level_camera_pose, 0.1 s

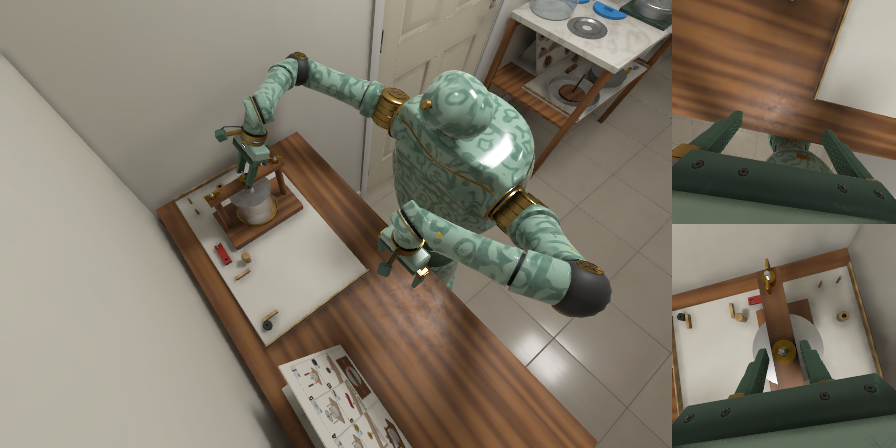R -279 785 609, -35 90 -27, -61 0 80, 44. L 139 792 329, 1 100 0, -61 0 79, 110. Base. Camera 1004, -2 87 49, 100 2 0
R430696402465590473439500580044 L535698332501600500439500579110 B500500500

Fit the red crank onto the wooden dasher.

R430693402
